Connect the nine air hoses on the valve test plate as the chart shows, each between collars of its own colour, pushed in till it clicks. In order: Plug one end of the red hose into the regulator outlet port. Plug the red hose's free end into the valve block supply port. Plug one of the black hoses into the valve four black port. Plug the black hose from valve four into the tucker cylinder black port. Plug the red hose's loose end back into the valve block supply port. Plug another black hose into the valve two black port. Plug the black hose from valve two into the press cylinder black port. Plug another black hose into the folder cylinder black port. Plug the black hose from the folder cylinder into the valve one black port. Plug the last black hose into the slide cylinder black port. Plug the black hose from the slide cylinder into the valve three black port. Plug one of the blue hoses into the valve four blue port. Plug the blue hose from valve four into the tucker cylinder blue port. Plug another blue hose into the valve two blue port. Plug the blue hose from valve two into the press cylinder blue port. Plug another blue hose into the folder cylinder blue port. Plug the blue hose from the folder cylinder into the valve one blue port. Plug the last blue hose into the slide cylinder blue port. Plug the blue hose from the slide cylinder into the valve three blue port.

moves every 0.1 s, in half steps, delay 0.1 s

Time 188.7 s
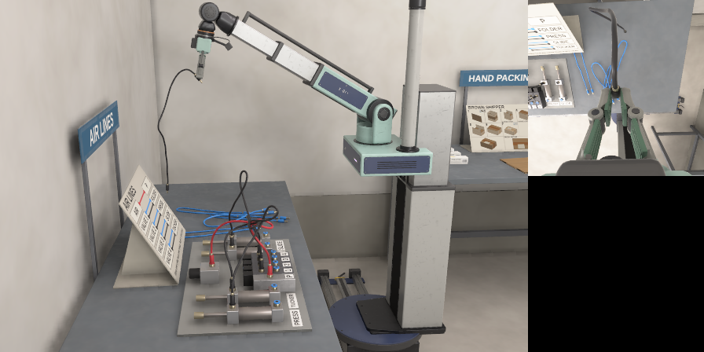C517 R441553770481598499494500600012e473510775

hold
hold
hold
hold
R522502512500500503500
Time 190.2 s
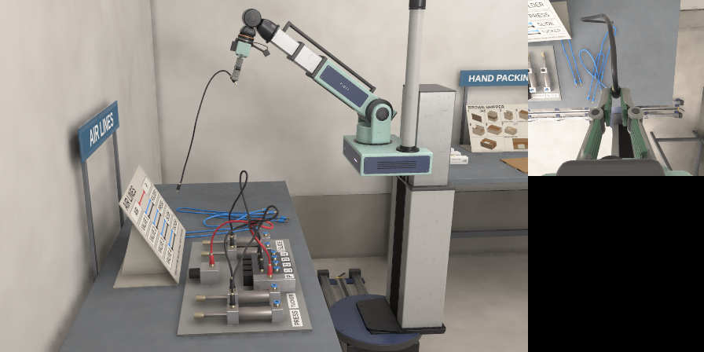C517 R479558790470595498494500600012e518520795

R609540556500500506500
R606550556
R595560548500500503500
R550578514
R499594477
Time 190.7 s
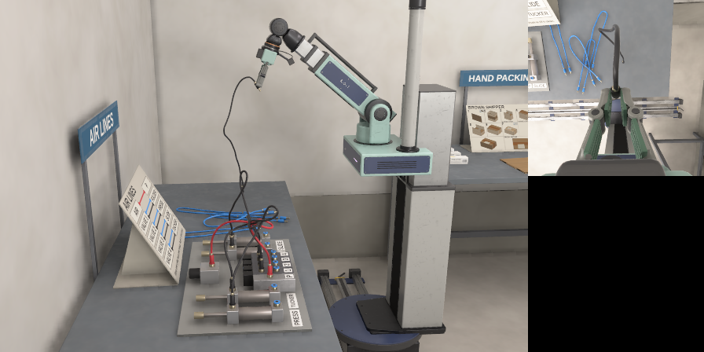C517 R501568802466594498494500600012e540533804

R459606447
R444610437501500499500
R441606434
R440602430
R438598423499500499500
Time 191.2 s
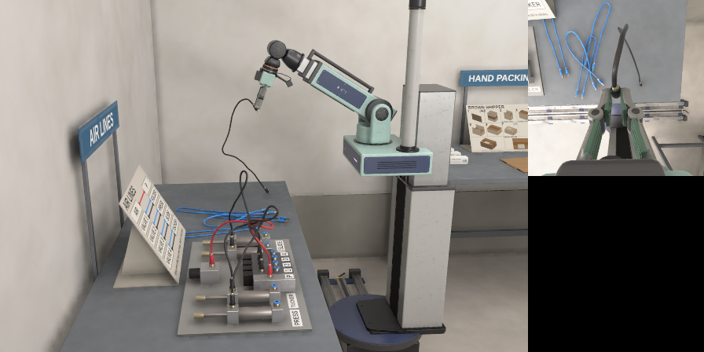C517 R493591791467594499494500600012e532551794

R439594415500498497500
R442590410
R448588404500498500500
R457586399499498504500
R467586395497496509500
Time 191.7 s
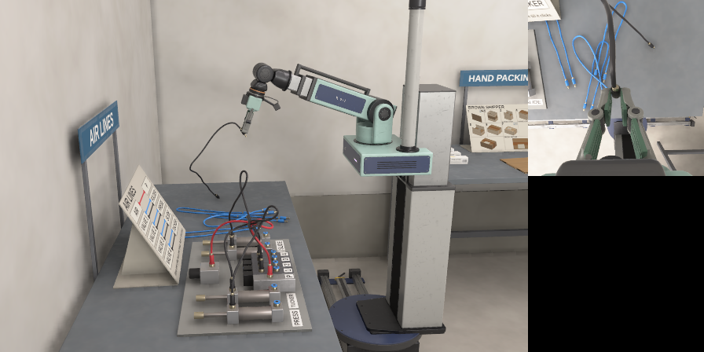C517 R481611772468595499494499600012e521566778

R480584390498496514500
R490580386498496517500
R501572383498496520500
R506566377496494521500
R512560374496494521500
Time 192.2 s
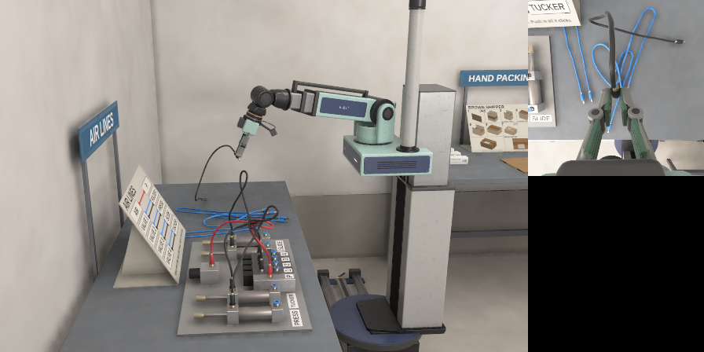C517 R478630746457590497491499600012e524582760

R513554369496494521500
R516552369495494523500
R517552371496494524500
R517554371496492524500
R516554372496492524500
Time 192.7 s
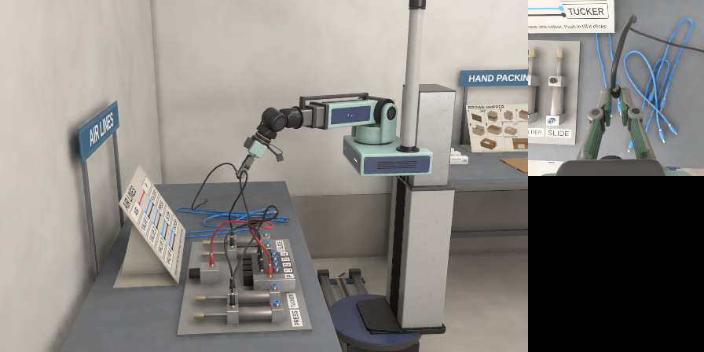C517 R481641722444583493487500599012e533596739

R513558372495492523500
R509560374495494523500
R502566378496494521500
R494572384496494519500
R480576402496494516500
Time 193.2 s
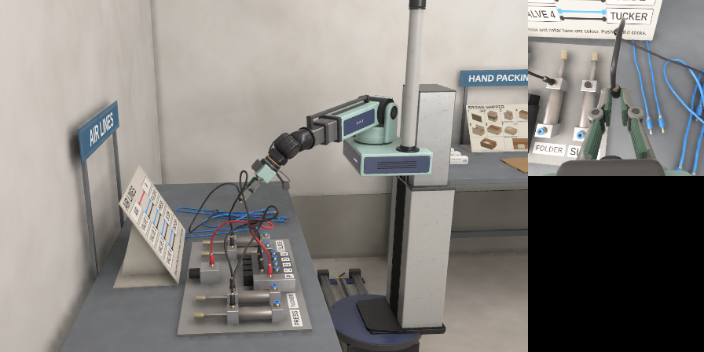C517 R483654695431572488483499598012e538612718

R468576423498496511500
R462566450499498507500
R464552471
R476532488499500501500
hold
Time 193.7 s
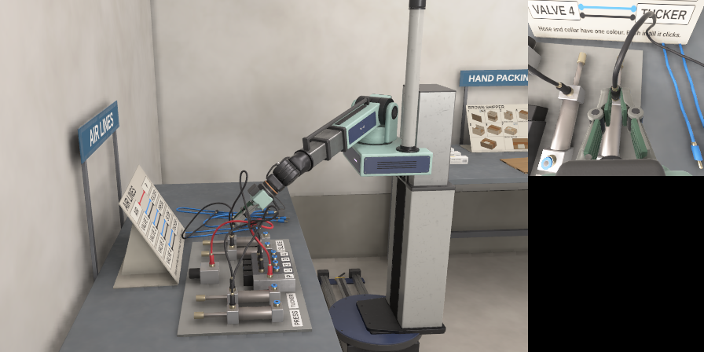C517 R476669681427567486481500598012e533625708

hold
hold
R501504501
R504510501500500503500
R504514501
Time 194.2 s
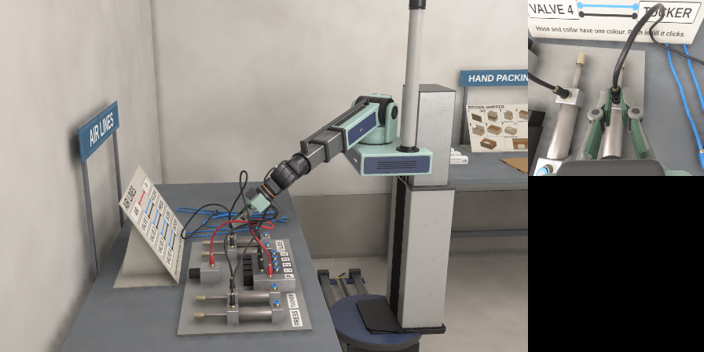C517 R475669681427567486481500598012e533626708

R503514500
R500514500
R500514500
hold
hold
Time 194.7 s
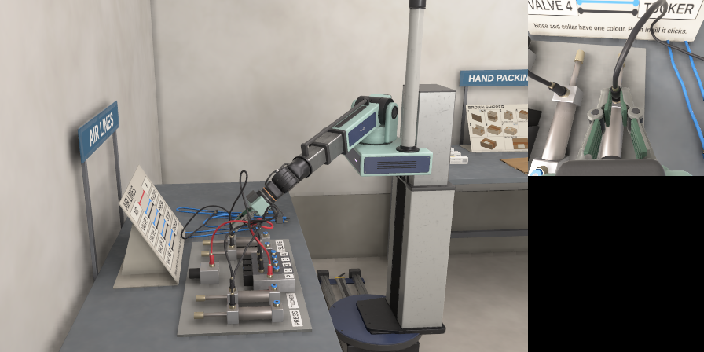C517 R476672681426565485481500598012e534629708

hold
R500512500
R500518500
R500524500
R500526500
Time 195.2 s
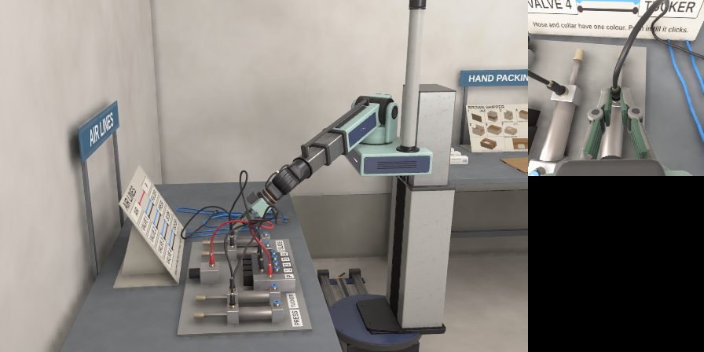C517 R476673681425564485481500598012e534630708

R500526500
R499524501
hold
R499520501
R500510500
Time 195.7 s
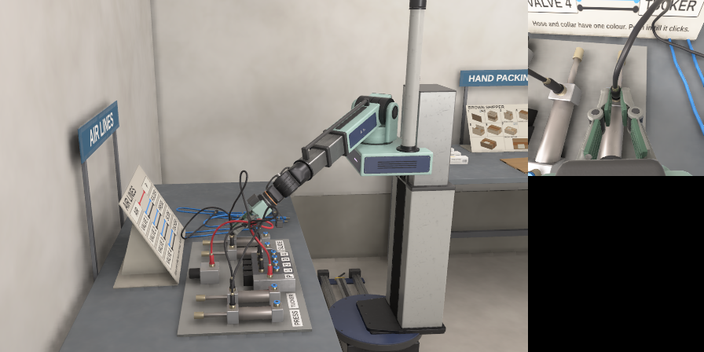C517 R476675681424563485480500598012e534632708

R500500500
R500498500
hold
R499498501
hold
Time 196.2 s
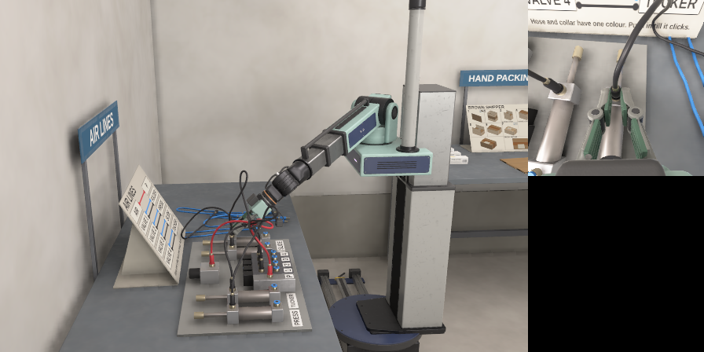C517 R476674681426566486481500598012e534631708

hold
R500500500
R500502500500500500514
R500502500500500500513
R500500500
hold
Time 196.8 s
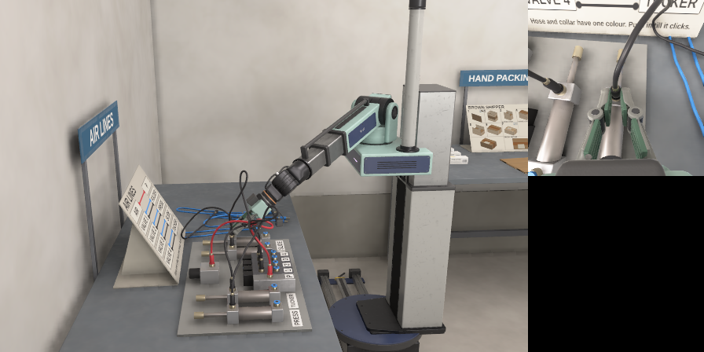C517 R476675681426566485481500598023e534631708

hold
R500500500
R503498500
R520482508500498500500
R537464516501496496500
R546452535502488486500
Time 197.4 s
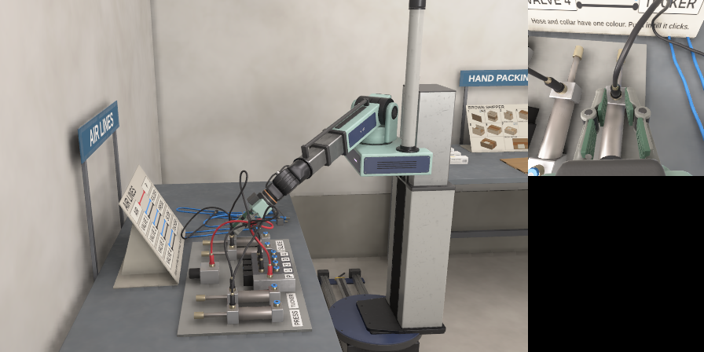C517 R479672682427566485480500598025e536628710

R540454551508482474500
R522466562509476467500
R503478564512472464500
R490490560513470463500
R481494559514470461500
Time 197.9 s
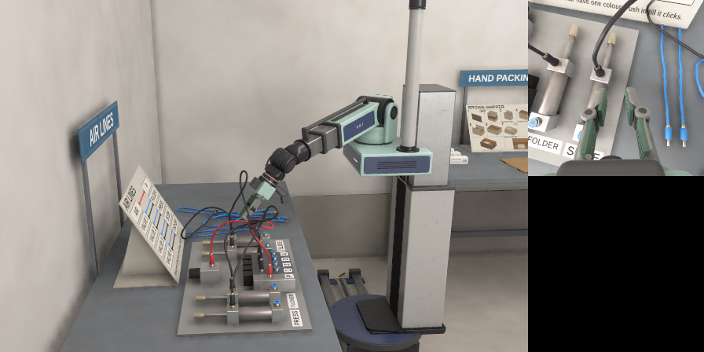C517 R483665696449583479462499592025e531615723

R476500557516470463500
R471502557517470464500
R468504558519472465500
R465504558522472465500
R464506559523472467500
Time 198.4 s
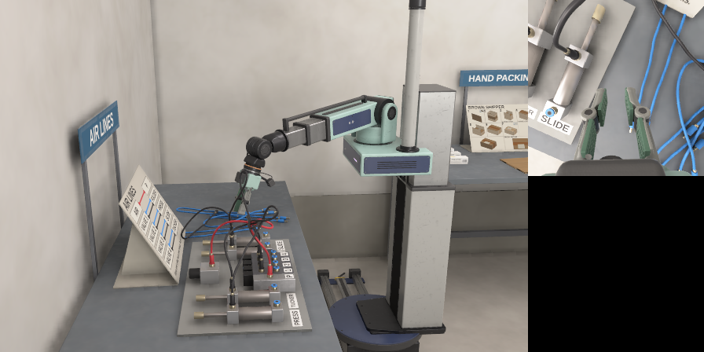C517 R476665708477596484443500582025e512609731

R462508558525472468500
R462508558526472470500
R462506558527472468500
R461504559529472469500
R461504559530472471500
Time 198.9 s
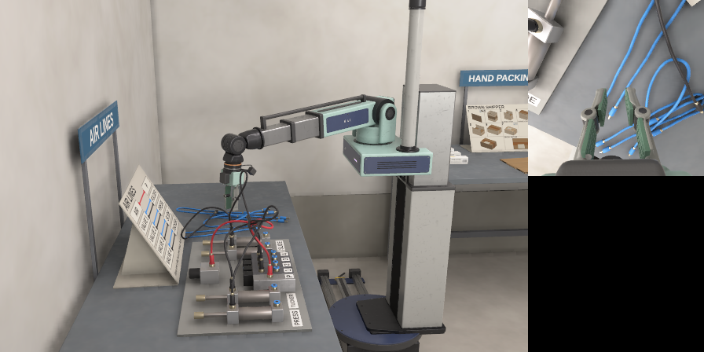C517 R469667719499600499428500570025e491608733

R461506559530472474500
R461506559532472475500
R459506561533472476500
R459506561535470478500
R461508562535472481500
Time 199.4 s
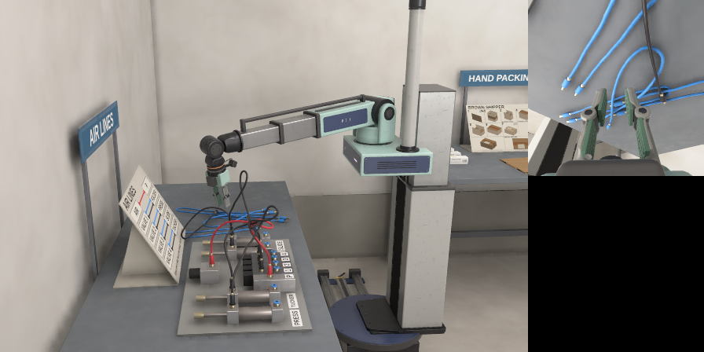C517 R459668733516595526414500551025e474611731

R461510562535472481500
R462512563536472482500
R459516563538472483500
R464520562536472488500
R468524560532476489500
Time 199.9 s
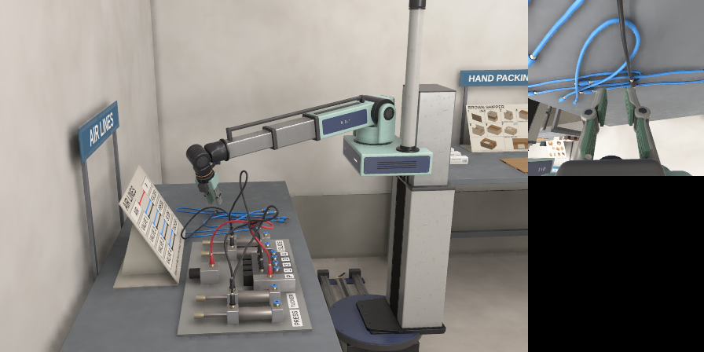C517 R451671746519584551406500534025e463620728

R479532552524482492500
R487534543515488495500
R495528526
R499514513
hold
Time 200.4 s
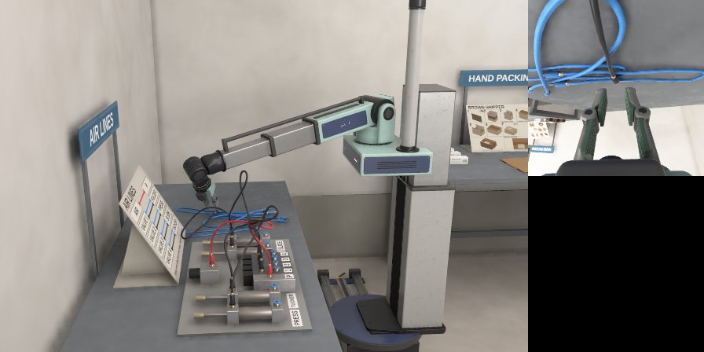C517 R448677754517577562403500526025e461628730

R500500500501500501500
R500500500
hold
hold
R508510521501492499500
R513520542501486499500
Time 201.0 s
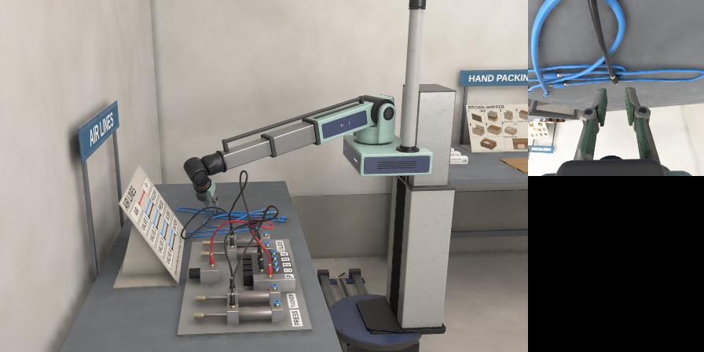C517 R449677754516577562403500526025e462629730

R519528559504480498500
R520528560503480500500
R514520541503484500500
R508510521
hold
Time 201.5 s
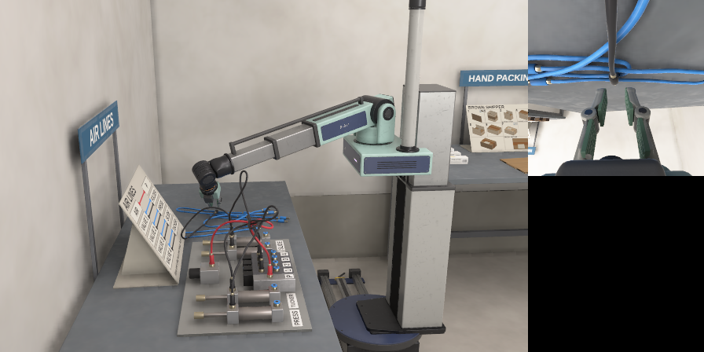C517 R452682764508575565401500513025e469633738

hold
hold
R500500497500502500493
R498500493
R498504493
R500508494
